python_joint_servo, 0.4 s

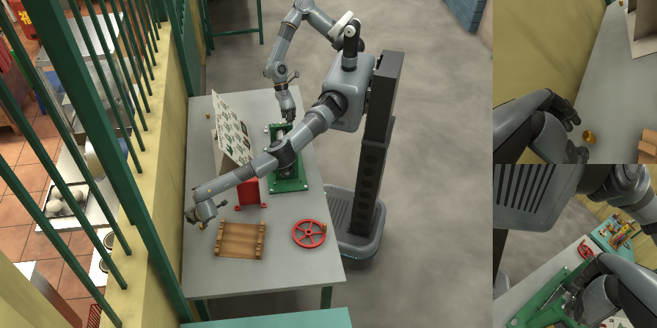R joints 118 42 -106 116 -25 37 108, 271 125 231, 1 0 -100, -61 79 0, 8, tips 16 34 123, 24 58 125, 6 58 124, -14 43 56. L joints 44 90 -73 49 153 -53 -75, 477 685 59, 1 1 -100, -93 36 -1, 34, tips 17 -21 123, 26 -72 125, 6 -72 125, -13 -40 66. Torso joints 641. Base. Camera -245 1540 1547, 33 -60 -73, -92 -39 -9
right.servo_j([2.059, 0.728, -1.856, 2.027, -0.440, 0.653, 1.886])
right.gripper.move(0.008)
right.move_thumb(0.016, 0.034, 0.123)
right.move_index(0.024, 0.058, 0.125)
right.move_middle(0.006, 0.058, 0.124)
right.move_ring(-0.014, 0.043, 0.056)
left.servo_j([0.763, 1.564, -1.273, 0.860, 2.676, -0.922, -1.304])
left.gripper.move(0.034)
left.move_thumb(0.017, -0.021, 0.123)
left.move_index(0.026, -0.072, 0.125)
left.move_middle(0.006, -0.072, 0.125)
left.move_ring(-0.013, -0.040, 0.066)
torso.move(0.641)
base.move(0.000, 0.000, 0.000)

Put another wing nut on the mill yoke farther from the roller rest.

right.servo_j([2.038, 0.722, -1.864, 2.027, -0.445, 0.642, 1.875])
right.gripper.move(0.000)
right.move_thumb(0.020, 0.053, 0.116)
right.move_index(0.023, 0.046, 0.121)
right.move_middle(0.006, 0.051, 0.121)
right.move_ring(-0.013, 0.043, 0.057)
left.move_middle(0.006, -0.073, 0.124)
left.move_ring(-0.013, -0.040, 0.067)
